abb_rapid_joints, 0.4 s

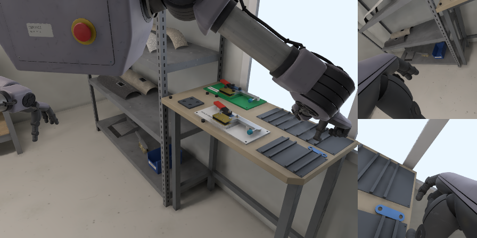R joints -26 57 82 18 -42 80, 330 -701 80, 4 1 -100, 51 -86 1, 35, tips 16 12 112, 24 81 114, 5 43 74, -11 40 66, -27 37 59. L joints -59 14 139 -2 -44 16, 180 300 116, 0 0 -100, -100 0 0, 96, tips 15 12 123, 26 -105 124, 5 -106 125, -16 -106 122, -40 -102 103. Torso joints 629. Base. Camera -572 -305 628, 86 14 -49, 16 -99 0
T_ROB_R: MoveAbsJ [-25.9,57.4,82.1,17.7,-41.9,80.5], vmax, fine, tool0;
T_ROB_R: g_MoveTo 34.6;
T_ROB_R: Set_thumb [15.7,12.5,112.0];
T_ROB_R: Set_index [23.9,80.8,114.1];
T_ROB_R: Set_middle [5.0,43.3,74.3];
T_ROB_R: Set_ring [-11.3,40.0,65.9];
T_ROB_R: Set_little [-27.0,37.5,59.1];
T_ROB_L: MoveAbsJ [-59.2,14.0,139.5,-2.3,-43.6,15.6], vmax, fine, tool0;
T_ROB_L: g_MoveTo 96.0;
T_ROB_L: Set_thumb [15.0,12.0,123.1];
T_ROB_L: Set_index [25.9,-105.4,124.4];
T_ROB_L: Set_middle [5.0,-106.2,125.3];
T_ROB_L: Set_ring [-16.1,-106.3,121.7];
T_ROB_L: Set_little [-39.7,-102.0,103.2];
Set_torso [628.7];
Set_base [0.0,0.0,0.0];

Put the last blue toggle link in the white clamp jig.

T_ROB_R: g_MoveTo 19.8;
T_ROB_R: Set_thumb [15.8,22.8,108.7];
T_ROB_R: Set_index [23.6,72.5,110.0];
T_ROB_R: Set_middle [5.0,43.3,73.7];
T_ROB_R: Set_ring [-11.5,40.4,65.5];
T_ROB_R: Set_little [-27.5,38.0,58.5];
Set_base [0.1,0.0,0.0];
